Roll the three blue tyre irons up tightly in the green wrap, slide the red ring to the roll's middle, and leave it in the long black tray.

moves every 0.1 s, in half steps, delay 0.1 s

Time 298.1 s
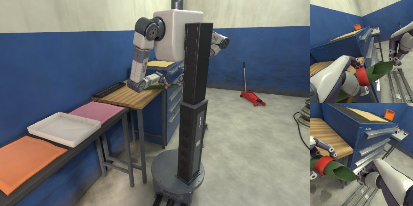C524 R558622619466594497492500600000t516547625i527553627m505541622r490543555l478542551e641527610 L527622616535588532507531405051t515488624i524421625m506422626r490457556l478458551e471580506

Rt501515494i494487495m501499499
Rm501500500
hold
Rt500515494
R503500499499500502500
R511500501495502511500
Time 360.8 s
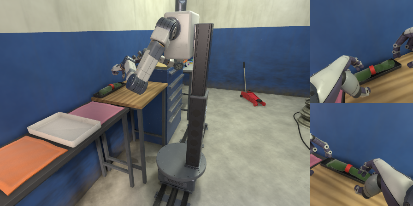C524 R443583615466590473410477537034t515522624i524571625m506572626r490540566l479539559e557574639 L428584579485587546587534464061t515491625i524415626m506415625r490460566l479461559e476569469

hold
hold
hold
hold
hold
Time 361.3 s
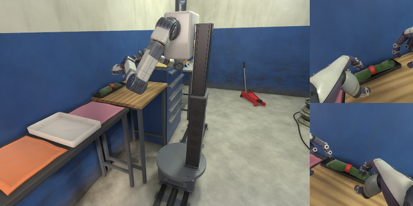C524 R442584615466590473410477537034t515522624i524571625m506572626r490540566l479539559e557574639 L428584579485587546587534464061t515491625i524415626m506415625r490460566l479461559e476569469

hold
hold
hold
hold
hold
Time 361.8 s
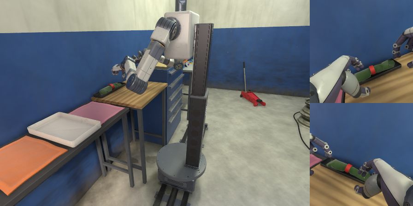C524 R442584615466590473410477537034t515522624i524571625m506572626r490540566l479539559e557574639 L428584579485587546587534464061t515491625i524415626m506415625r490460566l479461559e476569469

done
